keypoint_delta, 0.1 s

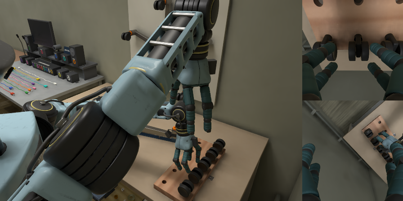R 85 256 429, 0 100 0, -20 0 98, 112, tips 19 -66 131, 19 66 131, -19 66 131, -19 -66 131. L 140 601 614, 16 97 -17, 65 3 76, 52, tips 19 34 131, 19 -34 131, -19 -34 131, -19 34 131. Base. Camera 715, -1 46 89, 100 1 0

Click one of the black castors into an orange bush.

R500500500 L525502490507498509504501499t500500500i500499500m500500500r500500500 B500500500
